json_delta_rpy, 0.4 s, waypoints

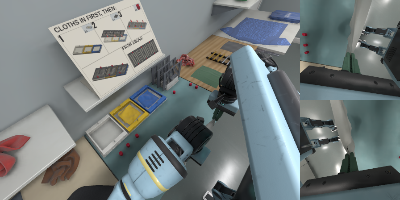R 329 -156 286, -2 10 -99, 100 0 -2, 2. L 329 66 284, -1 -9 -100, -100 -1 1, 2. Base. Camera 281 257 821, 50 -42 -76, -72 -69 -9

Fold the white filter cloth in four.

{"right": {"position": {"x": -21.2, "y": 0.4, "z": -20.0}, "rotation": {"roll": 0.1, "pitch": 4.1, "yaw": -0.5}, "grip": 0.01}, "left": {"position": {"x": -21.2, "y": 0.4, "z": -20.0}, "rotation": {"roll": 0.0, "pitch": -0.1, "yaw": 0.0}, "grip": 0.01}, "base": {"forward": 0.5, "left": 0.0, "turn_left": 0.0}}
